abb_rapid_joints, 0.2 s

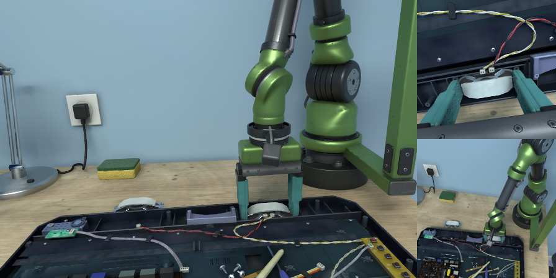R joints -44 13 5 143 -10 28 130, 165 185 24, 0 0 -100, 100 8 0, 78. Camera 239 661 298, 5 -96 -29, -100 -4 -6
MoveAbsJ [-43.6,12.7,5.0,143.0,-10.1,28.3,129.5], vmax, fine, tool0;
g_MoveTo 78.0;

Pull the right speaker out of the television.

g_MoveTo 38.0;
